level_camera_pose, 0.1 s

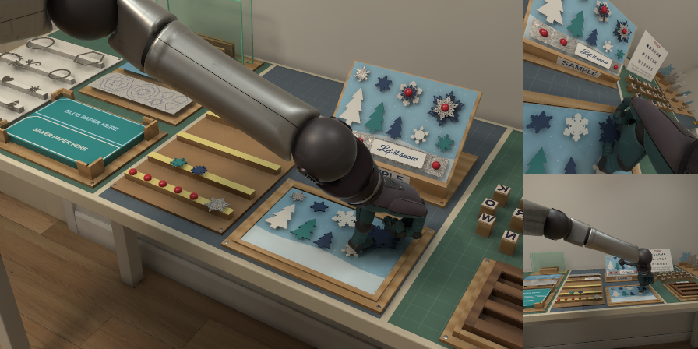R 165 646 741, 3 100 1, 88 -3 47, 29, tips 15 17 107, 16 78 107, 6 43 74, -10 41 65, -21 39 59. Base. Camera 644, -1 58 81, 100 2 0
R541661435503600501588497547029t500500500i500500500m500500500r500500500l500500500 B500500500

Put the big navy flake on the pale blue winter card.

R541661435503600501588497547031t501497500r500499501l500500501
